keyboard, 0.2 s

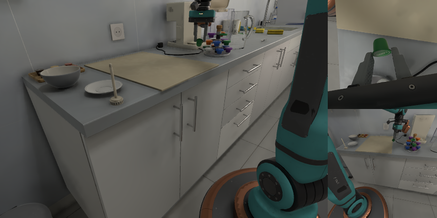R 168 131 935, -4 100 -9, -93 -1 36, 33. Camera 1085, -1 47 88, 100 3 0

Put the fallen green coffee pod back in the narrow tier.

> d37 r20 w26 i13 q4 l4 x1
